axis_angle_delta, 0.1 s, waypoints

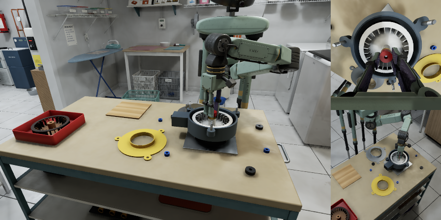R 697 -49 128, 0 0 -100, 76 -65 0, 29. Base. Camera 1412 -30 456, -87 -26 -42, -27 96 -3

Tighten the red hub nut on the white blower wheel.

position: 0.2 -0.1 0.1; rotation: -0.02 0.00 -1.00 28.0; gripper: 1.9
base: 0.0 0.0 0.0
